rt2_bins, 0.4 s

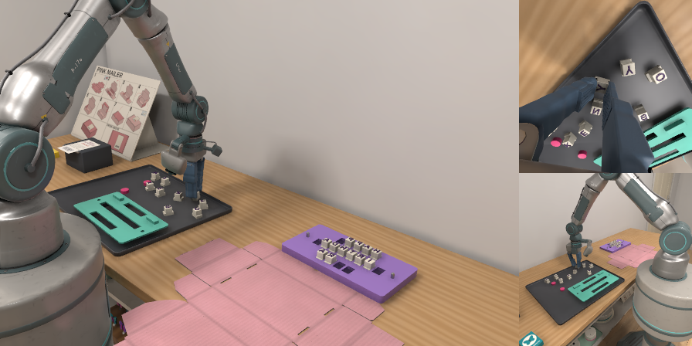R 516 230 795, -1 0 -100, -79 -61 1, 16. Base. Camera -66 -869 1371, 55 74 -38, 81 -59 2

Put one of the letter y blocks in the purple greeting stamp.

0 142 92 168 128 128 117 254 128 128 128
